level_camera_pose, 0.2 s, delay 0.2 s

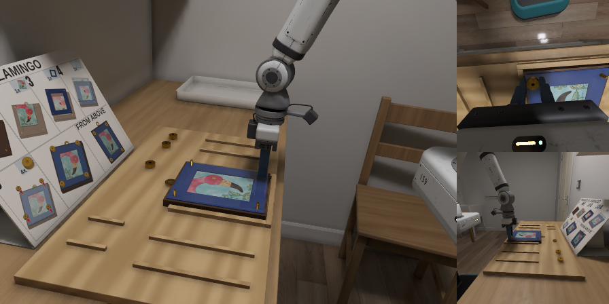R 111 389 722, 0 100 0, -16 0 -99, 24. Camera 444, 3 44 90, 100 -8 0
R528597431500600500484500401024

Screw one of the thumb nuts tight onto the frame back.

R528597431500600500500500400039
